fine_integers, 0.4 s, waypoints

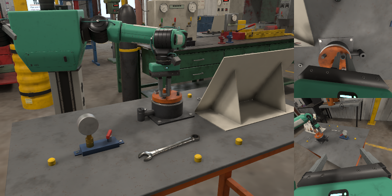R 445 -82 336, 47 70 -53, 82 -58 -4, 110. L 495 521 111, 2 0 -100, 13 -99 0, 18. Base. Camera 1394 374 426, -94 8 -35, 9 100 -2
44466,-8164,33613,-21396,-10763,-11552,11000,49513,52076,11128,-31342,-2070,-237,1814,0,0,0

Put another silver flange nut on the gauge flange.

44447,-8169,33622,-21406,-10767,-11540,11000,49375,52039,11192,-28820,12318,-284,1317,-13,-20,-2
